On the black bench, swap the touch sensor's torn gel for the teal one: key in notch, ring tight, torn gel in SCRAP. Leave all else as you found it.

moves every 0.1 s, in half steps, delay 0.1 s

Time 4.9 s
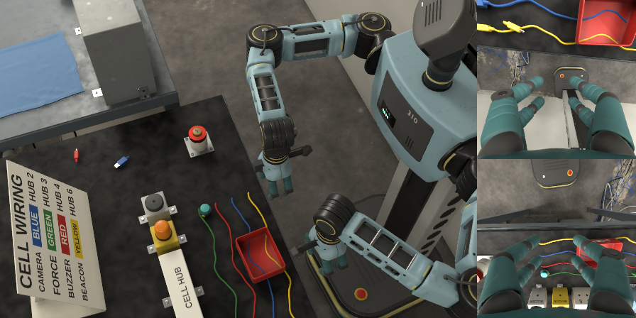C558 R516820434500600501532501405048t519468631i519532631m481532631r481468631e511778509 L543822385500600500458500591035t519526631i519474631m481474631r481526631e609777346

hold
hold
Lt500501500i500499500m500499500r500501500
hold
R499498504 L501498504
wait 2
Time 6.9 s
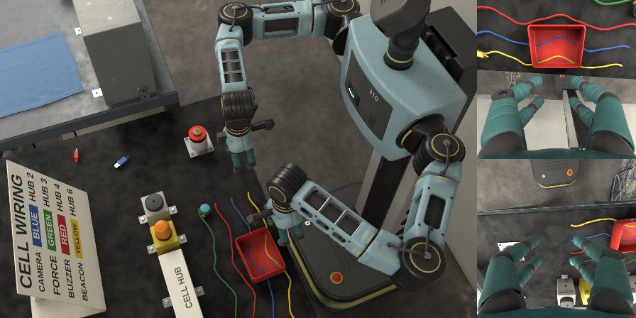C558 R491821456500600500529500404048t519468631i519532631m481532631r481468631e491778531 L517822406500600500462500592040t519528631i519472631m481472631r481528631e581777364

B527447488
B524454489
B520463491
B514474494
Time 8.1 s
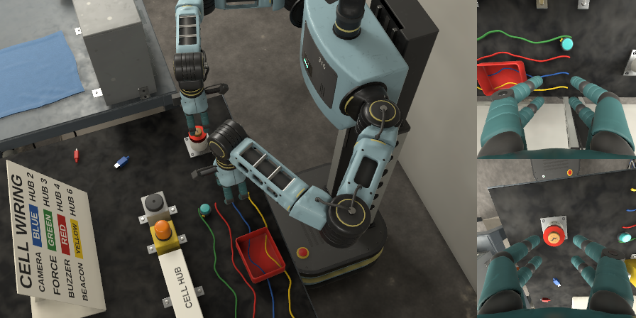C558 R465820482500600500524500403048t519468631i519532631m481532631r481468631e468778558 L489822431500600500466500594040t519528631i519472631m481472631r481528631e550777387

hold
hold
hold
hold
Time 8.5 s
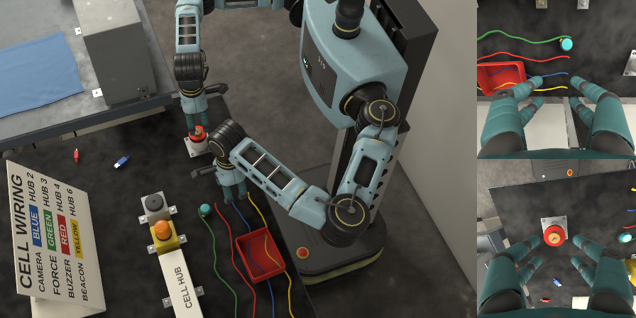C558 R465820482500600500524500403048t519468631i519532631m481532631r481468631e468778558 L489822431500600500466500594040t519528631i519472631m481472631r481528631e550777387

R506510499500504500500t500501500i500499500m500499500r500501500e503454505
R508520500500512500500t500505499i500493499m500493499r500507499e513396503
R512528500502520500500t500501500i500499500m500499500r500501500e540322488
R500526508500530500500t500505499i500492499m500492499r500508499e562312475
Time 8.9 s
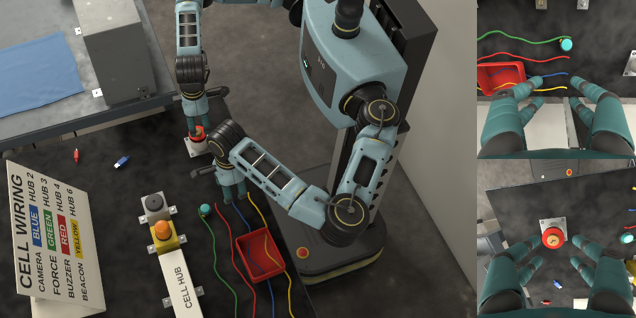C558 R466823482500600501521501402043t519471631i519529631m481529631r481471631e468771558 L488822431500600500466500594040t519528631i519472631m481472631r481528631e550777387

R490522510498536500500t500499500i500501500m500501500r500499500e568346463
R488522511496538501500e565390458
R494534509498542500500e569414439
R495550507498548500500e577430417
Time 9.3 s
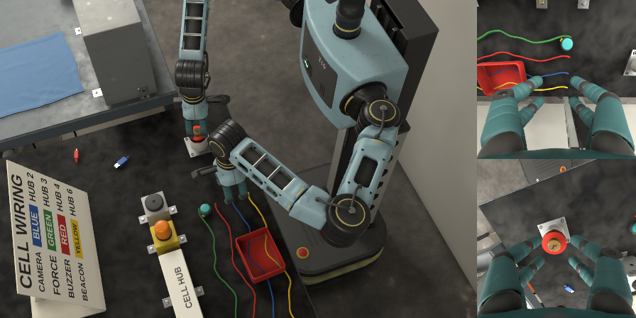C558 R466828482501600500501500400041t519471631i519528631m481528631r481472631e478744553 L489821431500600500466500594040t519528631i519472631m481472631r481528631e550777387

R495550507498542502500e565454421
R495540505498526502500e539482443
R499524504e516498470
hold
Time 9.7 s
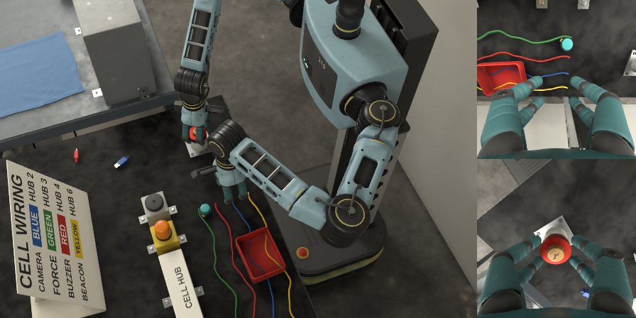C558 R465836483500600500480500402043t519470631i519529631m481529631r481471631e489735540 L489822431500600500466500594040t519528631i519472631m481472631r481528631e550777387

R501504504
hold
hold
hold
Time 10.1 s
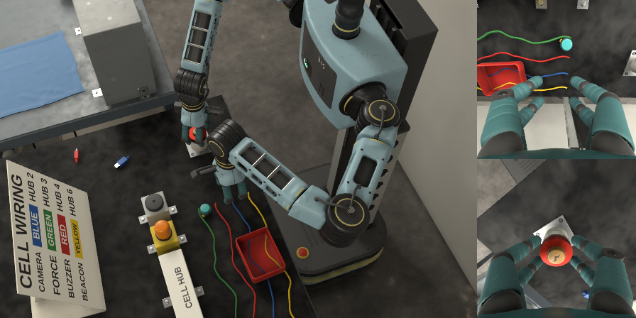C558 R465837483500600500480500402043t519470631i519529631m481529631r481471631e490735539 L488822431500600500466500594040t519528631i519472631m481472631r481528631e550778387

hold
Rt500505500i500496500m500496500r500504500
hold
hold
Rt500504500i500496500m500496500r500499500
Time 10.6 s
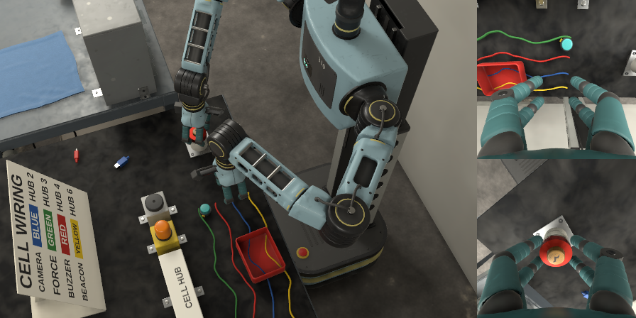C558 R465837483500600500480500402037t519474631i519527631m481527631r481472631e490735539 L489822431500600500466500594040t519528631i519472631m481472631r481528631e550778387

Ri500496500m500496500
Rt500504499i500494499m500493499r500507499
Rt500509497i500487496m500486496r500516496
Rt500510496i500486495m500484495r500518495
R500498502500490500500t500512496i500484494m500481493r500519494
R500498502500460500500t500512496i500482493m500479492r500521493
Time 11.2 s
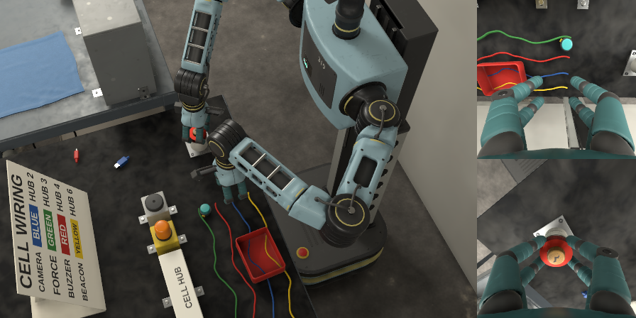C558 R465837483500600500480500402027t519478630i519521630m481524630r481475630e490735539 L489822431500600500466500594040t519528631i519472631m481472631r481528631e550778387

R500498502500422500500r500521493
R501498504500388500500m500479493r500522493
R503498504500366500500t499514496i500480493m500477492r500524492e445544548
R500496502500356500500t499515495i500477491m500475490r500526490e438558556
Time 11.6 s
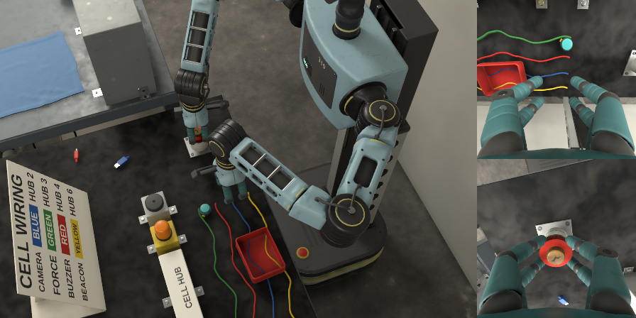C558 R465837483500600500527500404026t519478630i519521630m481523630r481476630e487737541 L489822431500600500466500594040t519528631i519472631m481472631r481528631e550778387

R500496502500352500500t499516494i500476490m500474489r500527489
R500496502498350500500i500478491m500476490r500526490
R500496500498350500500t499514495i500479492m500476491r500524491
R502496500500350500500
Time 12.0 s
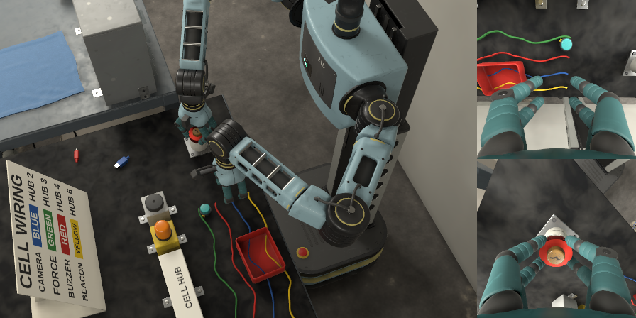C558 R465837484500600500591500459025t519479630i519520630m481522630r481476630e478745550 L489821431500600500466500594040t519528631i519472631m481472631r481528631e550777387

R502496500500350500500i500480492m500478491r500523491
R502496500500350500500t499513496r500523492
R502496500500350500500e486528511
R504496499498350500500
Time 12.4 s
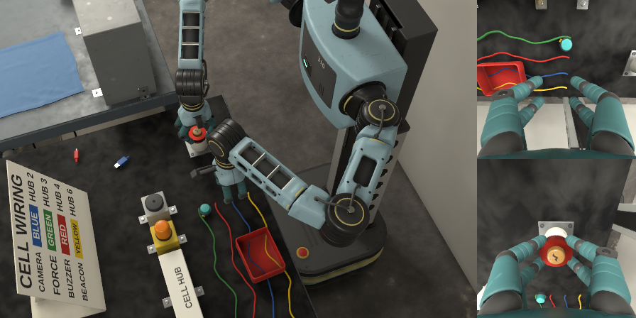C558 R465837484501600500589499545026t519479630i519520630m481523630r481476630e474751553 L488822431500600500466500594040t519528631i519472631m481472631r481528631e550777387

R504496499498350500500t499512496i500481493m500478492r500522492
R504496499498350500500
R506496499500350500500e491522506
R506496499500350500500
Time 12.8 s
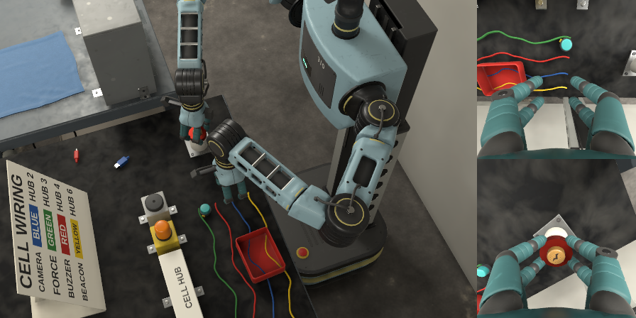C558 R464837484500600500521500598026t519479630i519521630m481523630r481476630e472756556 L488822431500600500466500594040t519528631i519472631m481472631r481528631e550777387

R506496499500350500500
R506496501498350500500
R506496501498350500500e493520506
R506496501500350500500
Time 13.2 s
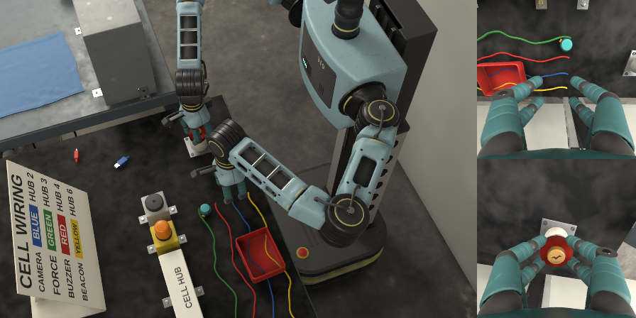C558 R464837483500600500437500578026t519479630i519521630m481523630r481476630e471760557 L488822431500600500466500594040t519528631i519472631m481472631r481528631e550777387

R506496501500350500500
R507496503500350500500m501479492r501521493
R505496503500350498500e496514503
R505496503500350498500
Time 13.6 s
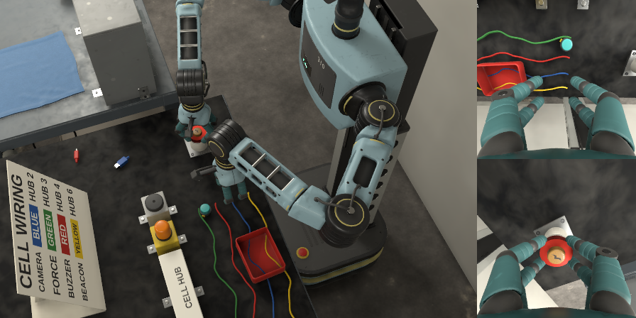C558 R464837483499600500400499500026t519479630i519521630m481523630r481476630e470763558 L488822431500600500466500594040t519528631i519472631m481472631r481528631e550777387

R505496503500350500500
R505496503500350500500
R503494504500354500500
R503494504500368500500
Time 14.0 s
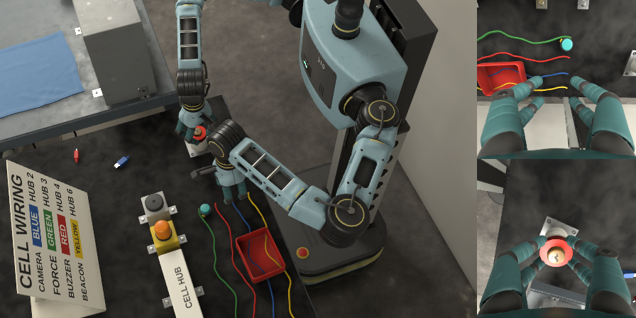C558 R465837483500600500437500422026t519479630i519521630m481523630r481476630e469766558 L488822431500600500466500594040t519528631i519472631m481472631r481528631e550777387

R503494504500392500500
R503496504500434500500
R502496502500468500500
hold
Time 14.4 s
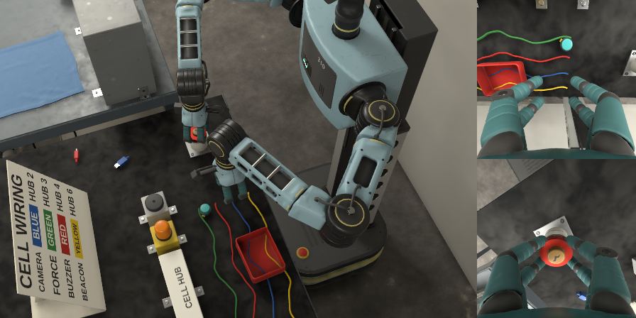C558 R465837483500600500490500401026t519479630i519521630m481523630r481476630e469768559 L488822431500600500466500594040t519528631i519472631m481472631r481528631e550777387

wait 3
Rt499511497i501482493m501479492r501521493
R502494502
R502492502
hold
hold
Rt500507498i501488496m501486496r501514496
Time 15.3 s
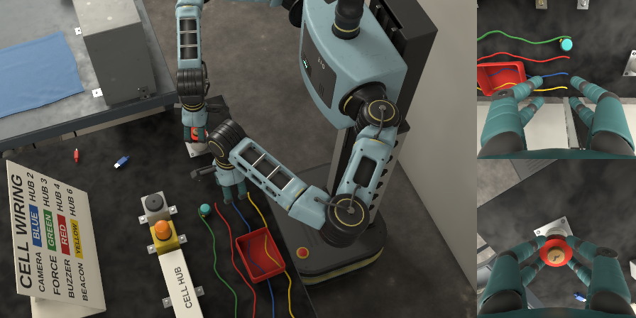C558 R465837483500600500492500400026t519478630i519521630m481523631r481475631e469768559 L488822431500600500466500594040t519528631i519472631m481472631r481528631e550777387

Rt500502499i500497499m500497499r500503499
Rt500498500i500502500m500502500r500499500
Rt500497500i500504500m500504500r500497500
Rt500495500i500506500m500505500r500495500
Rt499494500i500507500m500505500r500495500
Rr500495500
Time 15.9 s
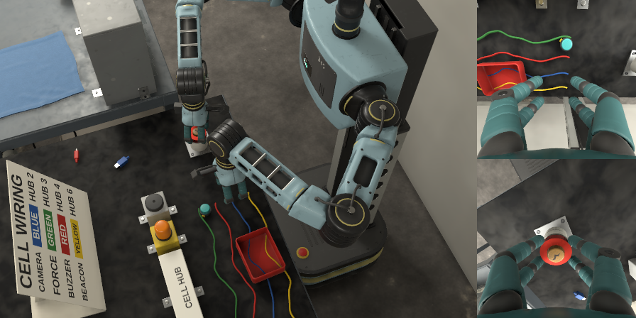C558 R465836483500600500492500400036t519474630i519525630m481528631r481471631e469768559 L489821431500600500466500594040t519528631i519472631m481472631r481528631e550777387

Rr500499500
Rr500501500
Rt500500501i500501501
R502498502500510500500
R502498502500542500500
